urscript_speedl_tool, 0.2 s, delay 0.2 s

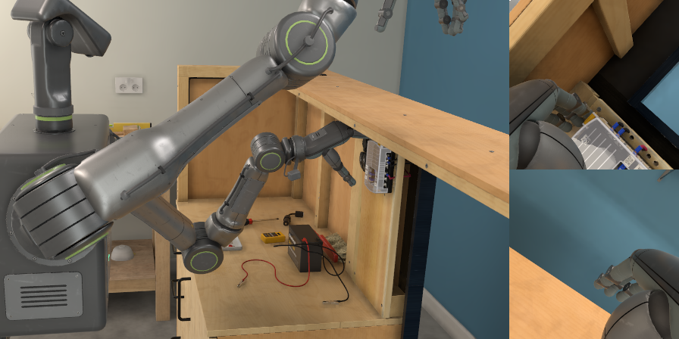R 302 30 1209, 0 100 0, 98 0 19, 114, tips 18 -13 147, 25 124 148, 5 125 149, -15 125 145, -33 123 122. L 285 355 1479, 83 50 27, -54 84 9, 114, tips 18 13 147, 25 -125 148, 5 -125 149, -15 -125 145, -32 -120 124. Camera 759, 1 25 97, 100 -3 0

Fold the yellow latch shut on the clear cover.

speedl(in_tool([0.000, 0.000, 0.000, 0.00, 0.00, 0.00]), a=5) # right
rq_move(0) # right
set_thumb([0.000, 0.000, 0.000]) # right
set_index([0.000, 0.000, 0.000]) # right
set_middle([0.000, 0.000, 0.000]) # right
set_ring([0.000, 0.000, 0.000]) # right
set_little([0.000, 0.000, 0.000]) # right
speedl(in_tool([0.004, 0.022, 0.027, 0.00, 0.00, 0.00]), a=5) # left
rq_move(0) # left
set_thumb([0.000, 0.000, 0.000]) # left
set_index([0.000, 0.000, 0.000]) # left
set_middle([0.000, 0.000, 0.000]) # left
set_ring([0.000, 0.000, 0.000]) # left
set_little([0.000, 0.000, 0.000]) # left
